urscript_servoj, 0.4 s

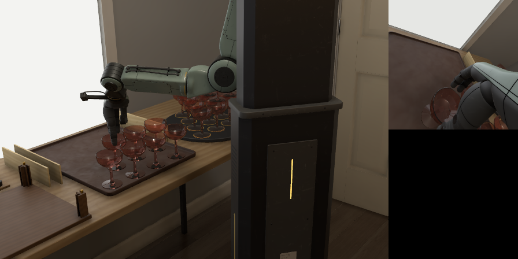R joints -66 7 86 -35 -80 71, 377 407 905, 0 0 -100, 100 -5 0, 89, tips 20 3 149, 31 111 150, 8 111 150, -13 48 79. Torso joints 839. Camera -1223 453 1509, 92 -19 -35, -21 -98 -3
servoj([-1.1543, 0.1264, 1.4955, -0.6052, -1.3988, 1.2419])
rq_move(59)
set_thumb([0.020, 0.003, 0.149])
set_index([0.031, 0.111, 0.150])
set_middle([0.008, 0.111, 0.150])
set_ring([-0.013, 0.048, 0.079])
set_torso([0.839])

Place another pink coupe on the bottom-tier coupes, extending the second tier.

servoj([-1.1542, 0.1285, 1.4580, -0.6087, -1.3686, 1.2631])
rq_move(79)
set_thumb([0.020, 0.007, 0.149])
set_index([0.031, 0.105, 0.150])
set_middle([0.008, 0.104, 0.150])
set_ring([-0.013, 0.048, 0.080])
